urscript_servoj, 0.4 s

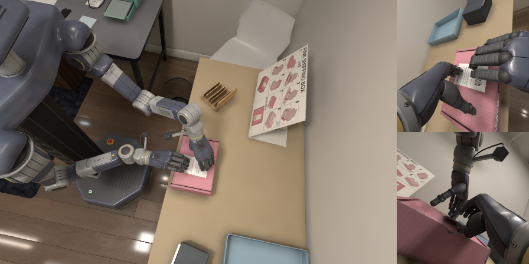R joints 21 -8 -52 100 -107 -30 97, 517 -44 878, 88 0 -47, 47 0 88, 23, tips 15 26 124, 21 63 125, 3 64 126, -12 64 121, -28 66 109. L joints -10 48 -14 75 23 -92 -22, 564 -5 871, -3 10 -99, -64 76 10, 96, tips 15 12 123, 21 -104 125, 4 -106 125, -13 -107 122, -28 -105 102. Torso joints 507. Base. Camera 563 -302 1753, -2 42 -91, 98 19 7
servoj([0.3611, -0.1470, -0.8996, 1.7425, -1.8608, -0.5299, 1.6854]) # right
rq_move(195) # right
set_thumb([0.015, 0.026, 0.124]) # right
set_index([0.021, 0.063, 0.125]) # right
set_middle([0.003, 0.064, 0.126]) # right
set_ring([-0.012, 0.064, 0.121]) # right
set_little([-0.028, 0.066, 0.109]) # right
servoj([-0.1694, 0.8456, -0.2460, 1.3084, 0.3978, -1.6064, -0.3808]) # left
rq_move(0) # left
set_thumb([0.015, 0.012, 0.123]) # left
set_index([0.021, -0.104, 0.125]) # left
set_middle([0.004, -0.106, 0.125]) # left
set_ring([-0.013, -0.107, 0.122]) # left
set_little([-0.028, -0.105, 0.102]) # left
set_torso([0.507])
set_base([0.000, 0.000, 0.0000])

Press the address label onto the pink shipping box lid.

servoj([0.3623, -0.1490, -0.9009, 1.7464, -1.8546, -0.5279, 1.6779]) # right
rq_move(203) # right
set_thumb([0.014, 0.029, 0.124]) # right
set_ring([-0.012, 0.063, 0.121]) # right
servoj([-0.1725, 0.8532, -0.2524, 1.2733, 0.3921, -1.6212, -0.3810]) # left
set_thumb([0.015, 0.013, 0.123]) # left
set_index([0.021, -0.106, 0.124]) # left
set_middle([0.005, -0.106, 0.126]) # left
set_ring([-0.013, -0.107, 0.121]) # left
set_base([0.000, 0.000, -0.0001])
